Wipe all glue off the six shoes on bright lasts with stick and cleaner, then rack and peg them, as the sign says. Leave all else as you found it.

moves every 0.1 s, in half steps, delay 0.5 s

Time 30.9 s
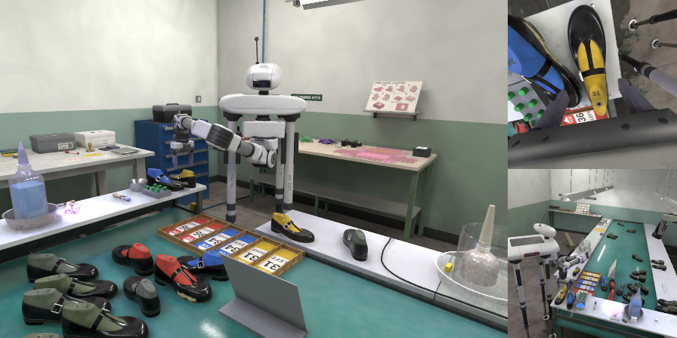C514 R414597640501600499566500575081e467546566

R504566500
R501556498502500501460
R500536500502500501460
R500518500500500500460
R500506500500500500460
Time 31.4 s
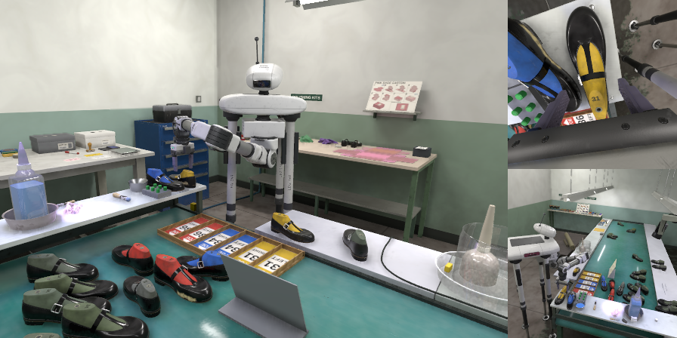C514 R414599640500600500566500575081e466546566

R500502500500500500460
R500500500500500500490
R500500500500500500490
R500500500500500500490
hold
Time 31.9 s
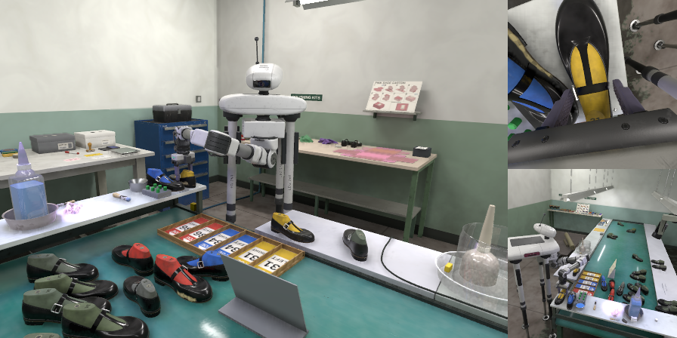C514 R414611640500600500566500575065e465551565

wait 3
R500472500
R499440497
R500406487
R505394470500498500500
R511412431500496500500
R518444396500494500500e576504458
R521480371500494500500
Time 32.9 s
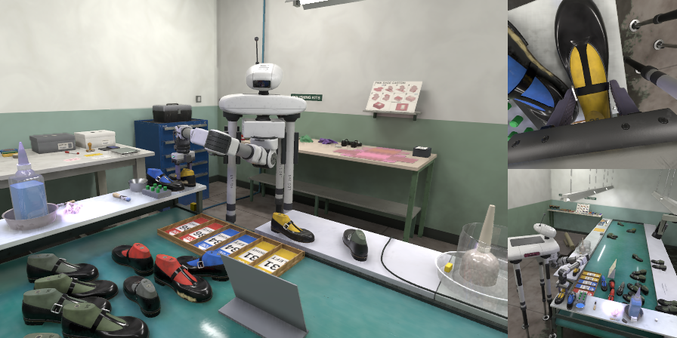C514 R414608640500600500566500575056e466551565

R523504365500494500500
R521516365500494500500
R523520364500494500500
R523520364500494500500
R523520364498494499500e583508484
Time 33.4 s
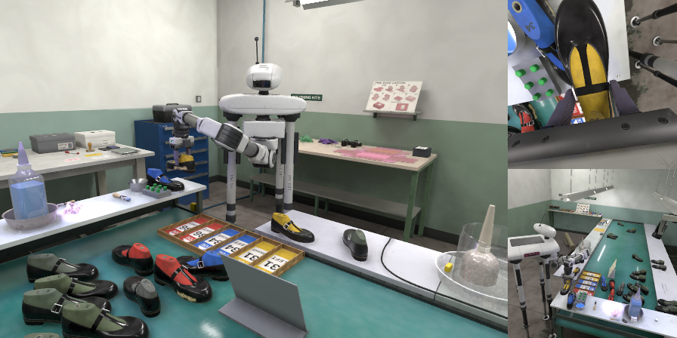C514 R416589627500600500565500576056e477545561

R521518365498492499500e576500492
R521518365497492501500e564508494
R521520365499494502500
R521524365500494500500
R521538371500494500500
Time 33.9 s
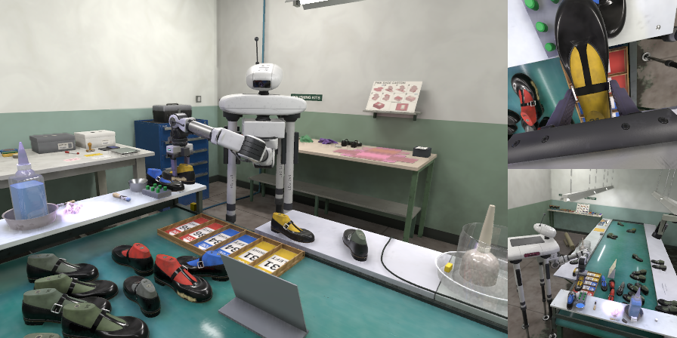C514 R422592588500600501560499580056e499554550

R519556381498494499500
R516586406
R510610433499498502500
R505626463499498502500
R501626485
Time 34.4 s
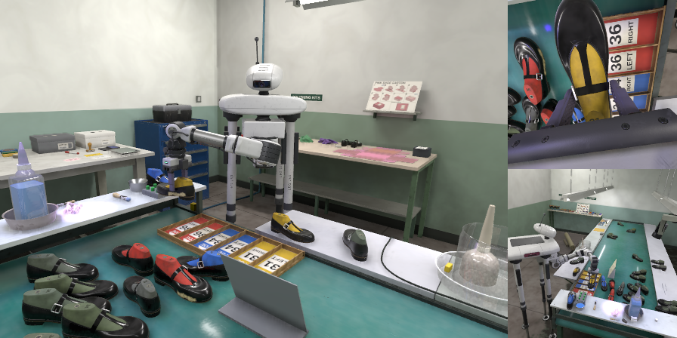C514 R427598554500600501555499583056e515557548

R497606501
R499576504
R499538502
R499512502
R499498502
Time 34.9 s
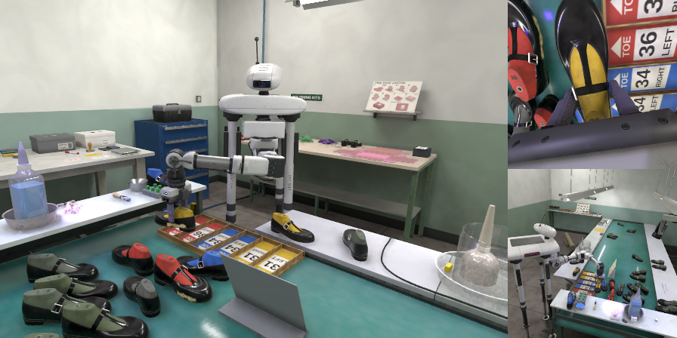C514 R430621535500600500553500585056e520570546

hold
hold
hold
R501516503
R503534503502502501500
